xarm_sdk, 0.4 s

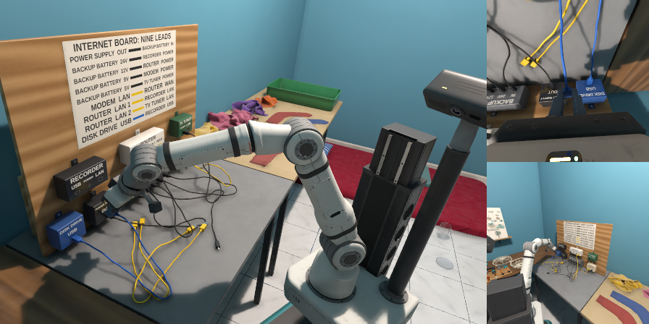R 598 -404 891, 23 -49 -84, 90 43 0, 15. Base. Camera 833 341 1457, -61 -64 -47, -76 64 10
arm.set_servo_cartesian([597.8, -403.9, 890.6, 180.0, 33.0, 115.3])
arm.set_gripper_position(115)
base.move(0.0, 0.0, 0.0)

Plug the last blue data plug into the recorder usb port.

arm.set_servo_cartesian([635.4, -409.7, 952.0, 180.1, 33.9, 116.0])
arm.set_gripper_position(0)
